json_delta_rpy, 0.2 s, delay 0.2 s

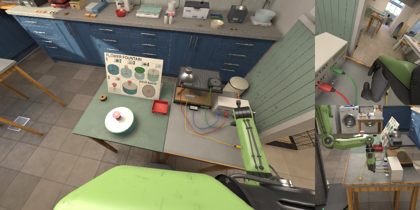R 438 -461 62, 17 6 -98, -22 -97 -10, 11, tips 17 28 107, 17 66 108, 6 44 74, -10 40 66. Base. Camera 119 6 743, 54 5 -84, 10 -100 0

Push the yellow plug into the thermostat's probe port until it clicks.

{"arm": {"position": {"x": -20.9, "y": 0.3, "z": -5.5}, "rotation": {"roll": -0.3, "pitch": -2.0, "yaw": -13.8}}}
